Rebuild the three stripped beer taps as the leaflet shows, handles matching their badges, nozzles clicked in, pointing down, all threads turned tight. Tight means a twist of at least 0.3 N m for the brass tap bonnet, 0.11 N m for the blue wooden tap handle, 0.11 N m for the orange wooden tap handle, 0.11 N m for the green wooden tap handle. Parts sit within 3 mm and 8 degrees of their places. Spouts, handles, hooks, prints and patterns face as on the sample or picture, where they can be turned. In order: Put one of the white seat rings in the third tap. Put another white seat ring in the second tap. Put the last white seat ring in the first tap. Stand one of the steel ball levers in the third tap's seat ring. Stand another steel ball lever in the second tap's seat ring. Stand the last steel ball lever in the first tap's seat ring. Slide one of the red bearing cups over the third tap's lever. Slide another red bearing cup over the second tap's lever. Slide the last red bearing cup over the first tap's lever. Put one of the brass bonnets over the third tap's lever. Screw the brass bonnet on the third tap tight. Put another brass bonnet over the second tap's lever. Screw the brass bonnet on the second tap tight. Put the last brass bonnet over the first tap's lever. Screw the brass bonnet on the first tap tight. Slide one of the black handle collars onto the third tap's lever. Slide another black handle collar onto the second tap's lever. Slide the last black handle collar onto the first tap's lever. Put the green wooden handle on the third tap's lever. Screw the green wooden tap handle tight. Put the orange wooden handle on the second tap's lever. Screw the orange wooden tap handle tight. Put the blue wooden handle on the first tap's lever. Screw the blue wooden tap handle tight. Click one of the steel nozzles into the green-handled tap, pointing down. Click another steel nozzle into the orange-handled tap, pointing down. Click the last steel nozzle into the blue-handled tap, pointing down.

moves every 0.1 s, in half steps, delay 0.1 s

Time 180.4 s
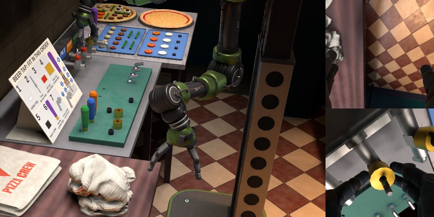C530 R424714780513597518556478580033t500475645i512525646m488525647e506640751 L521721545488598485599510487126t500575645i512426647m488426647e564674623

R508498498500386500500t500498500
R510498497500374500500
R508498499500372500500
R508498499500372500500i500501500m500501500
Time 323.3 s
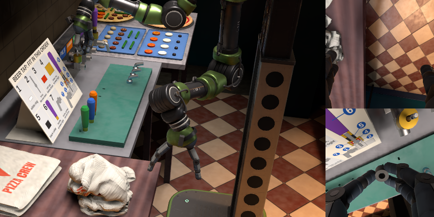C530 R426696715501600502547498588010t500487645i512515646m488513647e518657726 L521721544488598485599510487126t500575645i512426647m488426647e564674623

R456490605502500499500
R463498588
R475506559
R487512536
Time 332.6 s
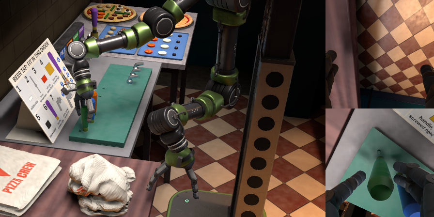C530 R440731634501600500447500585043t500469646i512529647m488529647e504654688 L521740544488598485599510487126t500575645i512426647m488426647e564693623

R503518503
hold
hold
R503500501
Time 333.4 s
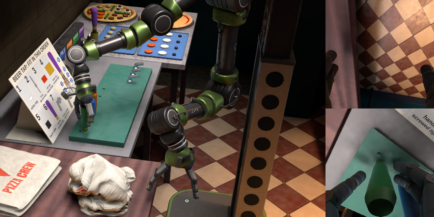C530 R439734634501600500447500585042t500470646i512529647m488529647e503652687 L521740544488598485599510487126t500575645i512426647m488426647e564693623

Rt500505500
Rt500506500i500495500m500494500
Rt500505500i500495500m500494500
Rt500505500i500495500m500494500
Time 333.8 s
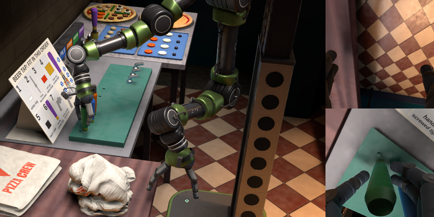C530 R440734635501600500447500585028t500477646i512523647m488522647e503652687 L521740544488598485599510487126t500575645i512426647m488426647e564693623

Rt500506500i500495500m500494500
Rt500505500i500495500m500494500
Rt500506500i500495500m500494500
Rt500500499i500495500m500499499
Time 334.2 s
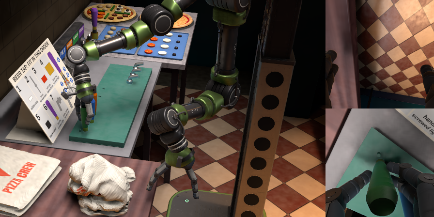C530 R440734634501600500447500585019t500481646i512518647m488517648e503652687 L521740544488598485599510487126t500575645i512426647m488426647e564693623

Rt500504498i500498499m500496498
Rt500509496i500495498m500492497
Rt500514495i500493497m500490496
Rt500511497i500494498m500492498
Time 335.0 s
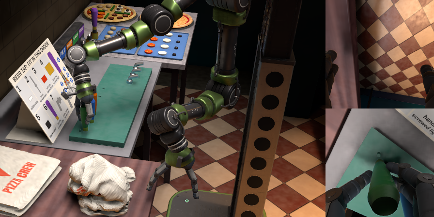C530 R440734635501600500447500585017t500483645i512518646m488516647e503652687 L521740544488598485599510487126t500575645i512426647m488426647e564693623

hold
Rt500510497
Rt500510496
Rm500490496
Rt500511496i500491497
R505496503
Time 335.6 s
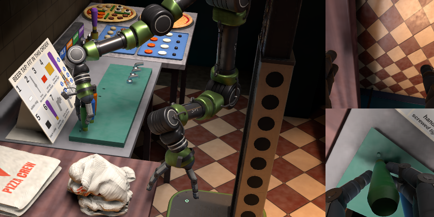C530 R440734635501600500447500585017t500483645i512518646m488516647e503652687 L521740544488598485599510487126t500575645i512426647m488426647e564693623

hold
hold
Ri500490497
Rt500512496m500489497
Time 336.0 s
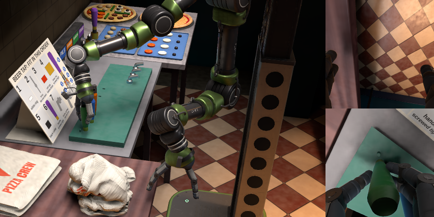C530 R440734635501600500447500585017t500483645i512518646m488516647e504653688 L521740544488598485599510487126t500575645i512426647m488426647e564693623

hold
R503494501m500489496 L503496501
R503484501e500488500 L503486501e499488498
R503470503e498472501 L503470501e499474498
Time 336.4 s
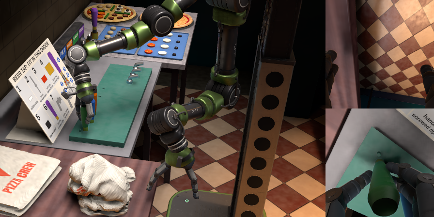C530 R440733635501600500447500585016t500483645i512518646m488515647e504653688 L521740544488598485599510487126t500575645i512426647m488426647e564692623

R503454503e500456500 L503454501e499458498
R503440503e503452501 L503442501e499450496
R503434503e503452501 L503436501e499448496
R503438503e503450501 L501440502e499448496
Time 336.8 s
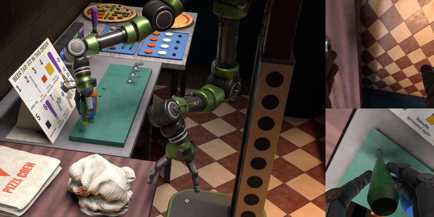C530 R440724635501600500447500585016t500483645i512517646m488515647e505646688 L521731544488598485599510487126t500575645i512426647m488426647e564685623

R503444501e500448500 L501444502e499448498
R503448501e497446499 L501448502e499450498
R503448501e497448499 L503448501e499450498
R503450501e497448499 L503450501e499450498
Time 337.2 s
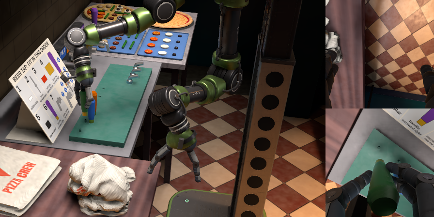C530 R440715635501600500447500585016t500483645i512517646m488515647e505637688 L521722544488598485599510487126t500575645i512426647m488426647e564676622

R505450503e497448499 L503452501e499450498
R505450503e497446499 L503450501e499450498
R503448503e497446499 L503450501e499448498
R503448501e497446499 L503448501e499450498
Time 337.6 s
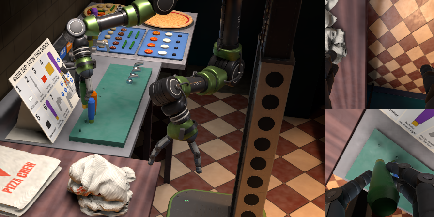C530 R440707635501600500447500585016t500483645i512517646m488515647e505629688 L521713544488598485599510487126t500575645i512426647m488426647e564667622

R503448501e497446499 L503450501e499450498
R503456501e495442497 L503456501e500450500
R503470503e492446496 L503470501e500458500
R503484503e492464496
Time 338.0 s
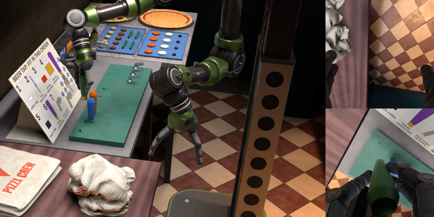C530 R440699635500600500447500585016t500483645i512517646m488515647e504620688 L521706544488598485599510487126t500575645i512426647m488426647e564659623

Re496484499
R503496501
hold
hold
R501488510
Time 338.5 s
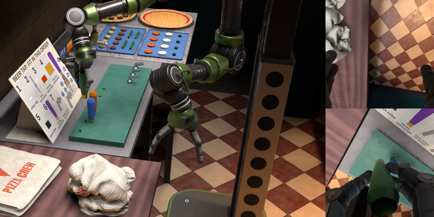C530 R440699635501600500447500585016t500483645i512517646m488515647e504618688 L521706544488598485599510487126t500575645i512426647m488426647e564658623

R502480525500504500500
R498474553500510500500
R496474583500514500500
R492474610501518502500
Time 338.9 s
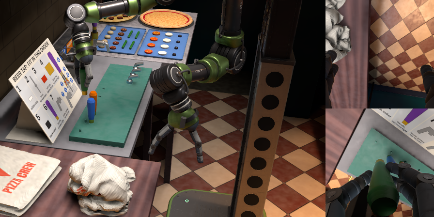C530 R439696642501600500451500587016t500483645i512517646m488515647e508626693 L521706544488598485599510487126t500575645i512426647m488426647e564658623

R490476625501520502500
R490480631500524500500
R491482633502524499500
R489484632502524499500
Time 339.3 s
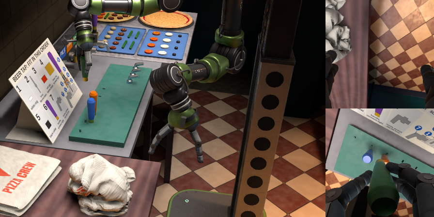C530 R437692663500600500463500593016t500483645i512517646m488515647e513635705 L521705544488598485599510487126t500575645i512426647m488426647e564658623

R489484632502522499500
R489486634502522499500
R489488634502524499500
R489490634502524499500
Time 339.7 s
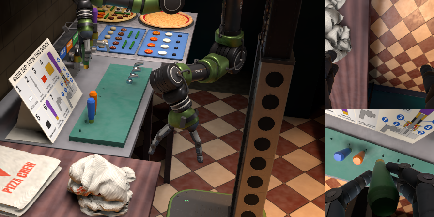C530 R434690686501600501476499597016t500483645i512517646m488515647e516639715 L521705544488598485599510487126t500575645i512426647m488426647e564658622

R489490634503524501500
R489490634503522501500
R489490634503522501500
R489490632500524500500
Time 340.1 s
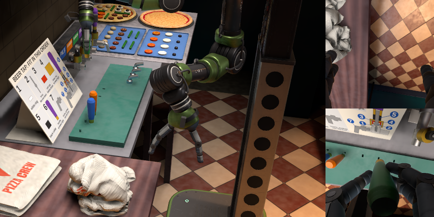C530 R432689709500600501490499599016t500483645i512517646m488515647e517640724 L521705544488598485599510487126t500575645i512426647m488426647e564658622

R489490632500524500500
R489492632502524499500i500489496
R489492634503522501500
R489494634503522501500
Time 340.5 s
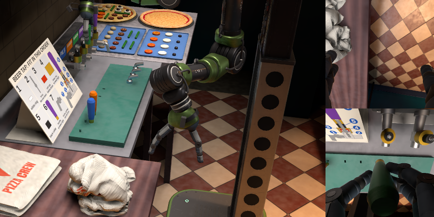C530 R430687732501600502504498600016t500483645i512517646m488515647e515638734 L521705544488598485599510487126t500575645i512426647m488426647e564658623

R489494634502524499500
R489494632502524499500
R489496632502524499500
R490498630503522501500
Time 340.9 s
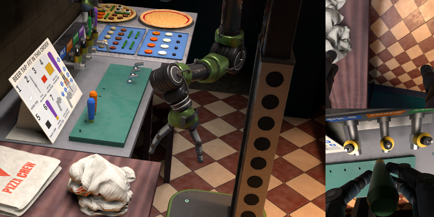C530 R427687755501600502518498598016t500483645i512517646m488515647e512633744 L521705544488598485599510487126t500575645i512426647m488426647e564658623

R490498623503522501500
R491500608503520501500
R494500590501516502500
R498502564501510502500
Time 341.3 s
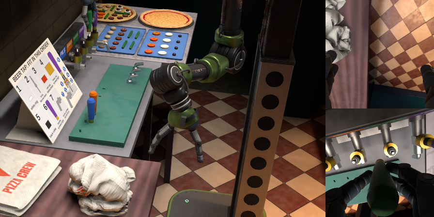C530 R425687775501600502530497595016t500483645i512517646m488515647e508626754 L521705545488598485599510487126t500575645i512426647m488426647e564658623

R499502540500506500500 L502500499
R500502519502504499500
hold
hold
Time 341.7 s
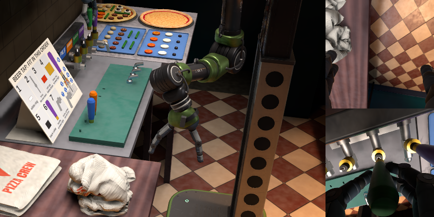C530 R425688781501600503533497594016t500483645i512517646m488515647e507623757 L521705545488598485599510487126t500575645i512426647m488426647e564658623

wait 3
R503498497
R503498495
hold
hold
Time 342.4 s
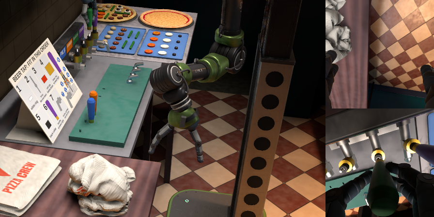C530 R425688780501600503533497594016t500483645i512517646m488515647e507623756 L521705545488598485599510487126t500575645i512426647m488426647e564658623

hold
hold
R501504497
R503514497499500503500
R503522497
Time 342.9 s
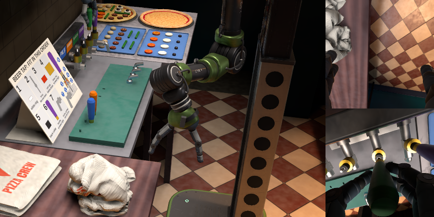C530 R425689780501600503533497594016t500483645i512517646m488515647e507623756 L521705545488598485599510487126t500575645i512426647m488426647e564658623

R503526497
R504524499
R502520499
R502514499
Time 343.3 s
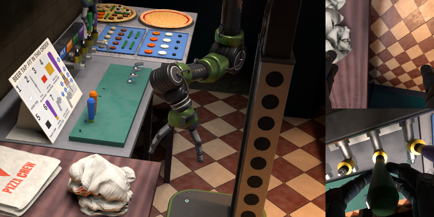C530 R425693780501600502533498594016t500483645i512517646m488515647e507623757 L521705545488598485599510487126t500575645i512426647m488426647e564658623

R502508499
hold
hold
hold
hold
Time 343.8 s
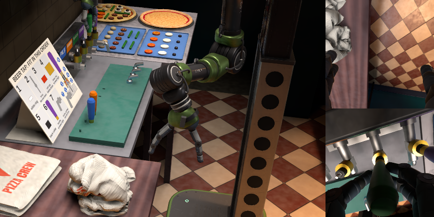C530 R425695780500600502533498594016t500483645i512517646m488515647e506622757 L521705545488598485599510487126t500575645i512426647m488426647e564658623

hold
R504500499
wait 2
R502500499500540500500
R502500499502582499500
R502500499500614500500
R502500499500622500500
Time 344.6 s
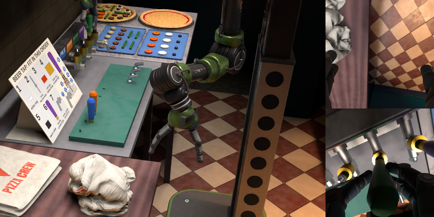C530 R425695780502600503557497582016t500483645i512517646m488515647e512630753 L521705545488598485599510487126t500575645i512426647m488426647e564658623

R500500500501624502500
R500500500501624502500
R500500500501624502500
R500500500501616502500
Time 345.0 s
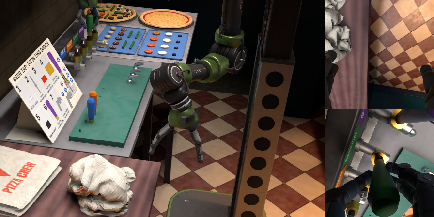C530 R425695780503600501597497522016t500483645i512517646m488515647e519638747 L521705545488598485599510487126t500575645i512426647m488426647e564658623

R498500501501582502500
hold
hold
hold
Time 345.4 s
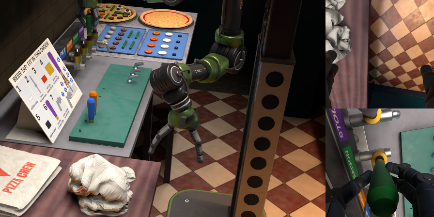C530 R424695780502600499597498478016t500483645i512517646m488515647e520640744 L521705544488598485599510487126t500575645i512426647m488426647e564658623

hold
Rt500509497i500492497m500493497
R504500499t500503499i500497499m500497499
R504500499500498500500t500499500i500501500m500501500
R504500499501490497500t500498500i500502500m500502500
R502502499501454489500t500497500i500503500m500503500
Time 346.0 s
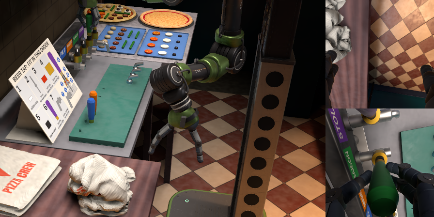C530 R424695780503600500598497478019t500481645i512518646m488516647e520640744 L521705545488598485599510487126t500575645i512426647m488426647e564658623

R500502500500412481500t500496500i500504500m500504500
R497502499503382478500t500495500i500505500m500506500
R499502496505370477500t500497500i500502500
R501500496507366483500m500503500
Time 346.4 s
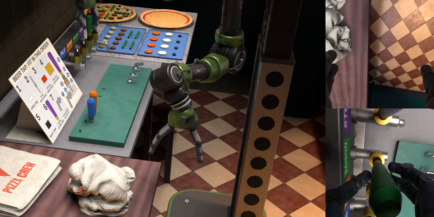C530 R425696780513599505595486528028t500477645i512523646m488521647e513632749 L521705545488598485599510487126t500575645i512426647m488426647e564658623

R503498495508366487500
R505498496506366494500
R507498496503366497500
R508498498500366500500
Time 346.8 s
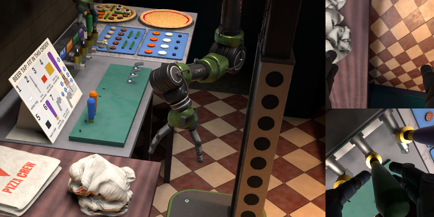C530 R425697780510597520546477586029t500476645i512523646m488523647e506625751 L521705545488598485599510487126t500575645i512426647m488426647e564658623

R506498498500368500500
R506498500500368500500
R506496500500368500500
R506498500499366498500
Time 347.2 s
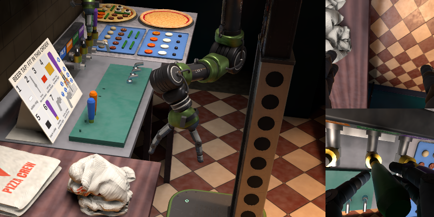C530 R425697780492597522471477593029t500476645i512523646m488523647e502620752 L521705545488598485599510487126t500575645i512426647m488426647e564658623

R507496502499366498500
R507498502499366498500
R507496502500368500500
R505498503500368500500
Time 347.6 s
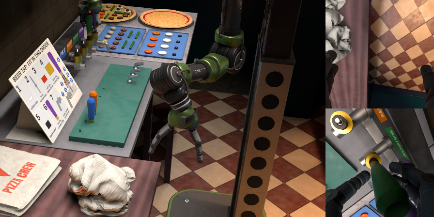C530 R425697780479597510413477544029t500476645i512523646m488523647e500616752 L521705545488598485599510487126t500575645i512426647m488426647e564658623

R505498503500368500500
R503498503499366498500
R503498501499366498500
R501496502502366499500
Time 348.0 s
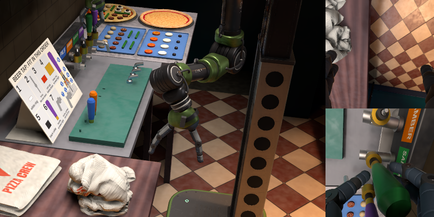C530 R425697781479597492408477469029t500476645i512523646m488523647e500618750 L521705545488598485599510487126t500575645i512426647m488426647e564658623

R501498502502368499500
R501498502502368499500
R499498503500368500500
R498500501500366500500
